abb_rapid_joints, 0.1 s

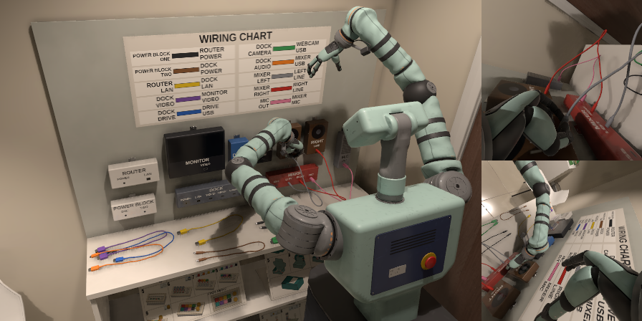R joints 141 44 -69 50 145 -116 -1, 534 -82 606, 44 -29 -85, 27 94 -18, 81, tips 13 -10 103, 18 89 104, 3 90 105. L joints 96 35 -64 72 111 -66 -25, 622 -33 234, 39 0 -92, 1 100 0, 0, tips 15 -30 90, 15 -47 92, 6 -37 54. Torso joints 204. Base. Camera -504 613 921, 82 -31 -48, -35 -94 1
T_ROB_R: MoveAbsJ [141.2,43.8,-68.6,49.7,144.5,-116.3,-1.1], vmax, fine, tool0;
T_ROB_R: g_MoveTo 80.6;
T_ROB_R: Set_thumb [12.6,-10.4,103.3];
T_ROB_R: Set_index [17.8,89.0,104.3];
T_ROB_R: Set_middle [3.4,89.6,105.3];
T_ROB_L: MoveAbsJ [95.9,34.9,-63.8,71.9,111.2,-65.9,-24.7], vmax, fine, tool0;
T_ROB_L: g_MoveTo 0.0;
T_ROB_L: Set_thumb [15.0,-29.7,90.5];
T_ROB_L: Set_index [15.4,-46.6,92.2];
T_ROB_L: Set_middle [5.8,-36.5,54.3];
Set_torso [204.4];
Set_base [0.0,0.0,0.0];

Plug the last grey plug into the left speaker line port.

T_ROB_R: MoveAbsJ [141.1,43.6,-68.6,49.3,144.4,-116.3,-1.4], vmax, fine, tool0;
T_ROB_R: Set_thumb [12.6,-10.3,103.3];
T_ROB_L: MoveAbsJ [95.8,34.4,-63.6,70.5,111.5,-66.1,-25.8], vmax, fine, tool0;
T_ROB_L: Set_thumb [17.7,-49.4,77.0];
T_ROB_L: Set_index [20.5,-26.8,76.6];
T_ROB_L: Set_middle [5.8,-37.0,53.2];
Set_base [0.1,0.0,0.0];
